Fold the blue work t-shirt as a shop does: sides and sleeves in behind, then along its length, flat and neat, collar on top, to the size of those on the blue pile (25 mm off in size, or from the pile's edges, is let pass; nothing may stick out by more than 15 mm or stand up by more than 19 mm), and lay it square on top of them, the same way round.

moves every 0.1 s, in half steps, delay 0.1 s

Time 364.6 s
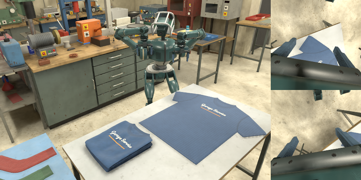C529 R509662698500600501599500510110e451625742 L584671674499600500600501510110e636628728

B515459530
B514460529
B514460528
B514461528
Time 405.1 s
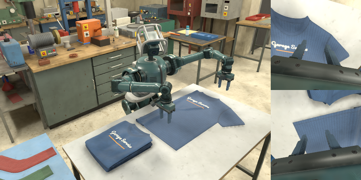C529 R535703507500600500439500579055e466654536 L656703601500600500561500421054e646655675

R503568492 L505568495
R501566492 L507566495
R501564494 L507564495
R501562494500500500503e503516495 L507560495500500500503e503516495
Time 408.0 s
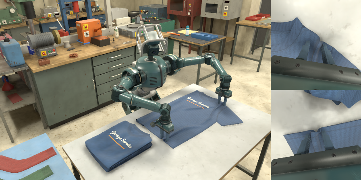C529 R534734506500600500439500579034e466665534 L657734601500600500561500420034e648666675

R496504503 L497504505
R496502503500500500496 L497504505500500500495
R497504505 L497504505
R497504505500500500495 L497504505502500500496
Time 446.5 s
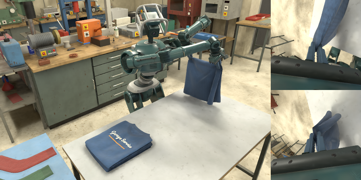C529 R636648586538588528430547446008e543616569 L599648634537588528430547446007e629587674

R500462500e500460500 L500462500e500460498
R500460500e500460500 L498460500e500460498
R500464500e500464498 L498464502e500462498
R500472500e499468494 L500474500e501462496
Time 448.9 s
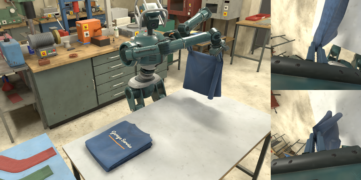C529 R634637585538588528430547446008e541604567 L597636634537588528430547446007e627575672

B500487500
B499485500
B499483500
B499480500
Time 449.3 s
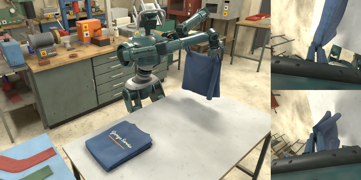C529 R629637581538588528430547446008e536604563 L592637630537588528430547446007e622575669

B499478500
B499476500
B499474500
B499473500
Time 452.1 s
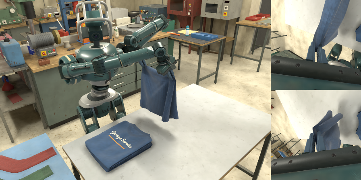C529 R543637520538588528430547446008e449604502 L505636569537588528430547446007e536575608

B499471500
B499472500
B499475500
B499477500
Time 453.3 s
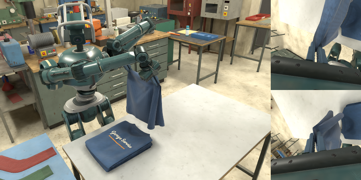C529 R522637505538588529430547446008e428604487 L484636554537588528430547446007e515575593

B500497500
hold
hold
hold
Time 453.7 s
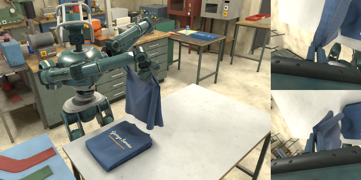C529 R521637504538588529430547446008e428604487 L484637553537588528430547446007e514575592

hold
hold
hold
hold
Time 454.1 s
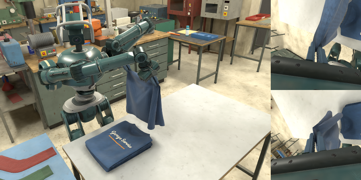C529 R521637504538588528430547446008e428604487 L484636554537588528430547446007e514575593

hold
hold
hold
hold
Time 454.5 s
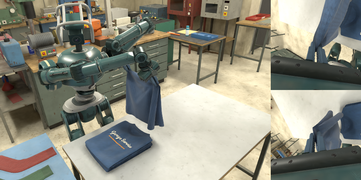C529 R521637504538588528430547446008e428604487 L484636554537588528430547446007e514575592

hold
hold
hold
hold
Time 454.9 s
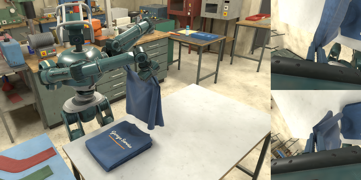C529 R521637504538588528430547446008e428604487 L484636554537588528430547446007e514575593

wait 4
R498516498 L496516499
R497532494 L493532495498500500500
R497540492498498500500 L493540493498498500500
R497538492 L493538495
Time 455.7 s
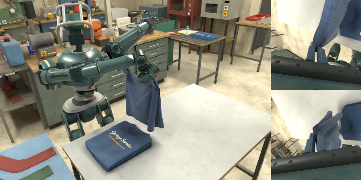C529 R521642504537588528430547445008e427607484 L483642553537589528430546445007e515576589

R497538494 L491538495
R497536494498500500500 L491536495498500500500
R493532491498498502500 L489532492498498502500
R488526490498498502500 L486526490498498502500
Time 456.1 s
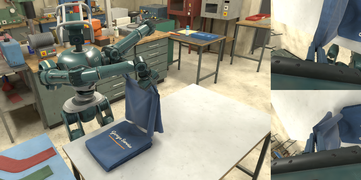C529 R520650502536589527431545444008e426610481 L481650552536589527430545444007e515578584

R488522490 L486522488
R486522488498500500500 L486522486498500500500
R481518483 L479518483498500502500
R474514477498498502500 L473514478498498502500e481492464
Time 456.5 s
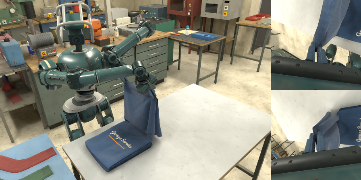C529 R517655500535590526430544443008e423612477 L477655549535590526430544444007e513578577

R472510476 L470510474498500502500
R470510476498500502500 L470510474498500502500
R468512474 L468512474
R468512472498500502500 L466512473498500502500
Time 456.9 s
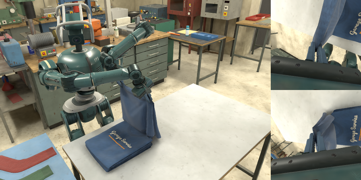C529 R510657494534591525430542442008e417612471 L471657543533591526429542443007e508577569

R465512471 L463512471
R465512471 L465512471498500502500
R465518471498500502500 L465516471
R465522471 L463522471498500502500
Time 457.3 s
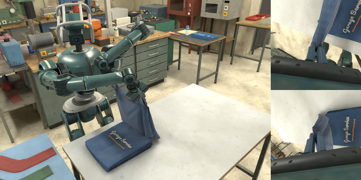C529 R502661488533591524429541442008e410613466 L463660537532591525429540442007e503578559

R465524471498500502500 L463526471
R468522472 L468524474498500500500
R479514483 L480514485498500500500
L493504495
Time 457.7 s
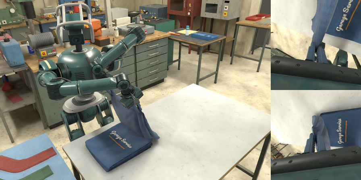C529 R496665482532592524429540442008e404615461 L456665531532592524429540442007e497580551

R500500502
hold
hold
R500500498
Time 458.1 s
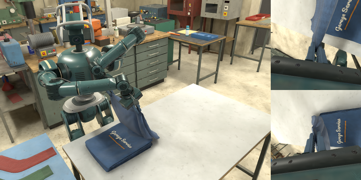C529 R496665483532592524429540442008e404615461 L456665531531592523429539442007e497580551

hold
hold
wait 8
R484508486 L484508486
R468516472500500502500 L468516474500500502500
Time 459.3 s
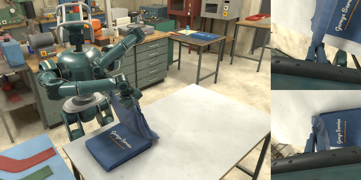C529 R495666482532592523429539442008e403616460 L455666531531592523429539442007e496580550

R461522465 L461520467
R461522467 L461522467
R463526471498500500500 L463526471498500500500
R465530471 L463530471
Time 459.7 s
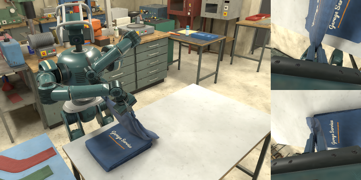C529 R486671475531592523429539442008e394618456 L446671524530592523428538442007e489584541

R465534471498500502500 L465532471498500502500
R465534471 L466534473
R470532474 L470532476
R474532477498500502500 L474532477498500502500
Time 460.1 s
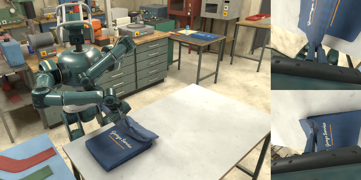C529 R479678469530593523428538441008e388622453 L439678518530593523428537442007e482590534

R477532479 L477532479
R479528483 L479530483498500502500
R486518488 L486518488
hold
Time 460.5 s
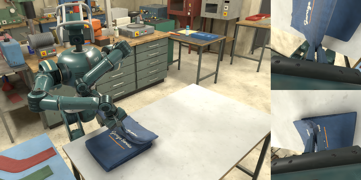C529 R474684465529593522428537441008e384625452 L435684514528593522427536441007e478594531

L500500500
R500500500
hold
hold
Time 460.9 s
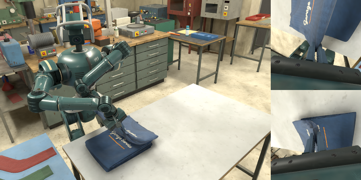C529 R474684465529593522428536441008e384625452 L435684514528593522427536441007e478594531

R502500500
R502498498
hold
hold
R500500500
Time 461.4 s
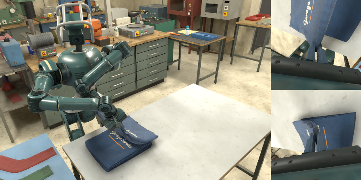C529 R474684465529593522428536441008e384625452 L435684514528593522427536441007e478594531

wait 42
R489512492 L489512492
R479524483 L477524483
R474530477500500502500 L473528480e479534479
R474530477 L475530479e489544479
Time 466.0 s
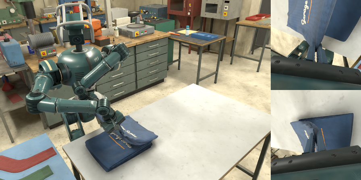C529 R471688462529593522428536441008e381627452 L431688511528593522427536441007e474598528

R474528477498500500500 L475530479498500502500e495550480
R475528479 L475528479e493554481
R477530481 L477530481e491554483
R481534483500500502500 L482532484e494552487
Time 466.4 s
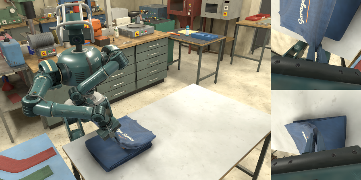C529 R465695458529593521428536441008e377629451 L426695507527594521427535441007e472610523

R483534482 L484534486498502500500e494552489
R484534484 L484534484e495556491
R484532484498502500500 L482532484e495564493
R484530486 L484530486e497568494
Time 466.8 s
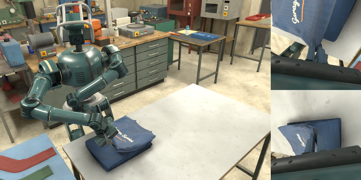C529 R462702454528594521427535441008e374633451 L422702504528594521427534442007e471623521

R491518491 L491520493e502550500
R495506497e500498500 Le502518498
R500500500e502492500
hold
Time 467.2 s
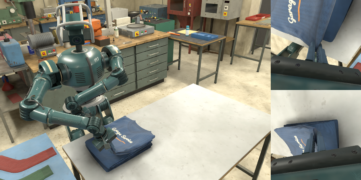C529 R460705453528594520427534441008e374633451 L421704503528594520427534441007e471629521

hold
hold
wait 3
R493516495 L493518493500500502500e500538502
R488534488 L486534488e495576505
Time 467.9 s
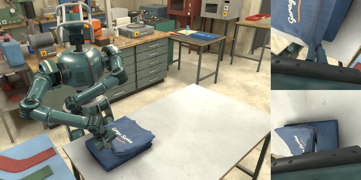C529 R460705453528594520427534441008e373634451 L421705503527594520426534441007e471632521

R486544484500500502500 L484542486e490598512
R486542486 L484540486498500500500e484596516
R489534492 L491534491e488570516
R493526495498500500500 L495526495e492546513
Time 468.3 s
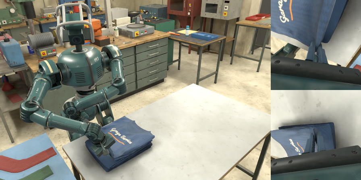C529 R457714450527594521426534441008e373638451 L417713500526594520426533441007e468650524

R495522497 L495522497e492536511
R497522496 L495522497e494532513
R497522494 L498516498e496526511
R495520495498500502500 L498510498e495518507
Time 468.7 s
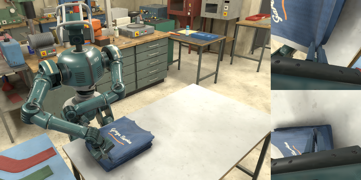C529 R456719450527594520426533441008e373640452 L417718499526594520426533441007e466657526

R498512498
hold
L500500500498500502500
hold
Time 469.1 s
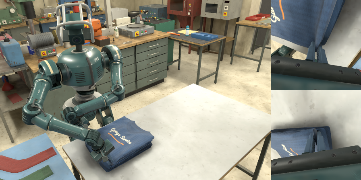C529 R456721449526595519426532441008e374640452 L417719499526594520426533441007e467658527

L500500500500500500500
hold
hold
R498500498500500500512 L500500500498500502513
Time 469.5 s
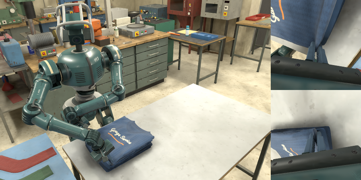C529 R456721449526595519426532441008e374640452 L417719499526595519426532441007e466658527

R497498496498500502526 L498500500497500505527
R495496497497500505500 L495502497495500507500
R495496495497500505517 L495502495495500509517
R493496495497500505500 L495502495495500509500
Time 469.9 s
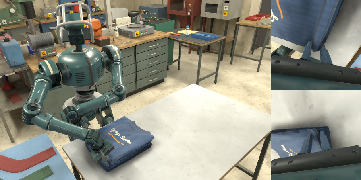C529 R455721449524595518425530441033e374640452 L416719499522596517425528440033e469659527

R493498495 L493502495495500507500
hold
R498500498 L498502498498500502500
hold
